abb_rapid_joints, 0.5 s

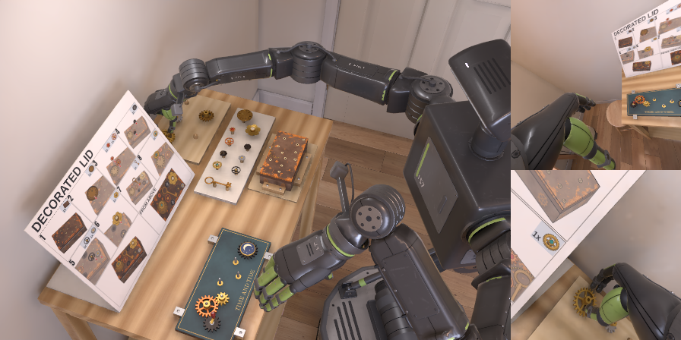R joints 85 42 -80 51 -116 61 -148, 684 -415 61, -1 0 -100, 94 -33 -1, 29, tips 15 25 124, 24 69 125, 6 69 125, -10 40 66, -21 39 59. L joints 117 50 -73 104 -95 103 -124, 459 227 326, 0 0 -100, -100 -8 0, 96, tips 15 12 123, 21 -106 124, 4 -106 125, -13 -107 122, -28 -104 102. Torso joints 353. Base. Camera 594 633 1148, -10 -62 -78, -99 15 1
T_ROB_R: MoveAbsJ [85.3,42.2,-79.7,51.1,-115.7,61.2,-148.1], vmax, fine, tool0;
T_ROB_R: g_MoveTo 29.0;
T_ROB_R: Set_thumb [14.7,24.9,124.4];
T_ROB_R: Set_index [23.8,68.7,125.0];
T_ROB_R: Set_middle [6.5,69.1,125.3];
T_ROB_R: Set_ring [-9.6,40.1,65.9];
T_ROB_R: Set_little [-21.3,39.2,59.5];
T_ROB_L: MoveAbsJ [117.3,50.3,-73.2,104.2,-95.4,102.8,-124.2], vmax, fine, tool0;
T_ROB_L: g_MoveTo 96.0;
T_ROB_L: Set_thumb [15.1,12.0,123.1];
T_ROB_L: Set_index [21.1,-105.7,124.2];
T_ROB_L: Set_middle [4.0,-106.2,125.3];
T_ROB_L: Set_ring [-12.6,-106.9,121.5];
T_ROB_L: Set_little [-28.2,-104.4,102.2];
Set_torso [352.8];
Set_base [0.0,0.0,0.0];

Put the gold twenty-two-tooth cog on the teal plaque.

T_ROB_R: MoveAbsJ [83.3,42.3,-80.1,51.4,-116.3,59.2,-147.0], vmax, fine, tool0;
T_ROB_R: g_MoveTo 11.8;
T_ROB_R: Set_thumb [15.0,33.7,124.4];
T_ROB_R: Set_index [23.8,60.6,125.1];
T_ROB_R: Set_middle [6.5,58.9,125.4];
T_ROB_R: Set_ring [-9.6,40.0,66.0];
T_ROB_R: Set_little [-21.1,39.3,59.5];
